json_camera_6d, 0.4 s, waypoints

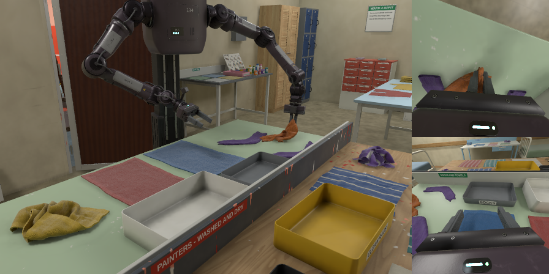R -5 -65 1395, 81 53 -26, -45 28 -85, 80. L 494 -62 1794, -9 98 16, 88 15 -44, 9. Base. Camera 562, 0 -95 -31
{"right": {"position": [-0.005, -0.065, 1.395], "rotation": [0.374, -0.804, -0.462, -0.452, 0.277, -0.848], "gripper": 0.080}, "left": {"position": [0.494, -0.062, 1.794], "rotation": [0.460, -0.099, 0.882, 0.883, 0.148, -0.444], "gripper": 0.009}, "base": [0.000, 0.000, 0.000]}

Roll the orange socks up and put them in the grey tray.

{"right": {"position": [-0.005, -0.065, 1.395], "rotation": [0.373, -0.804, -0.463, -0.452, 0.278, -0.848], "gripper": 0.080}, "left": {"position": [0.479, -0.124, 1.755], "rotation": [0.449, -0.029, 0.893, 0.887, 0.129, -0.443], "gripper": 0.007}, "base": [0.000, 0.000, 0.000]}
